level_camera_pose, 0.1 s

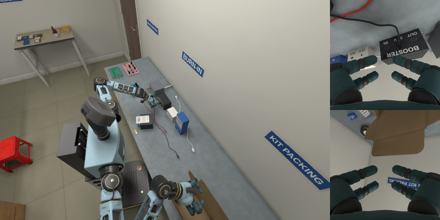R 177 753 104, 81 58 -9, 2 14 99, 25, tips 19 -20 109, 19 20 109, -19 20 109, -19 -20 109. L -59 1031 915, 62 76 18, -12 -13 98, 26, tips 19 21 109, 19 -21 109, -19 -21 109, -19 21 109. Base. Camera 1146, 2 78 63, 100 -2 0
R544688276581558491502514599025t500500500i500500500m500500500r500500500 L485758479562576518488487598026t500500500i500500500m500500500r500500500 B500500500

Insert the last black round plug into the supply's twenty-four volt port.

Rt500500499 L487758476563576518489485598026i500499500
